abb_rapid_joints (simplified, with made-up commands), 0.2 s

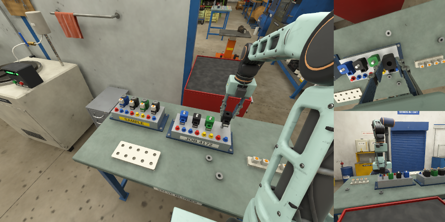R joints 5 24 7 93 -3 64 3, 530 7 183, -1 0 -100, 0 -100 0, 41. Torso joints 399. Base. Head 17 44. Camera -1 159 640, 69 21 -69, 29 -96 0
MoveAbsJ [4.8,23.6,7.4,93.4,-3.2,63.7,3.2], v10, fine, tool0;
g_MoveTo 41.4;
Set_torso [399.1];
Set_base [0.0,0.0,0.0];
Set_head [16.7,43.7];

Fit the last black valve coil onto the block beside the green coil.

MoveAbsJ [4.8,24.2,7.3,94.5,-3.4,61.9,3.3], v80, fine, tool0;
g_MoveTo 30.7;
Set_base [-0.1,0.0,0.0];
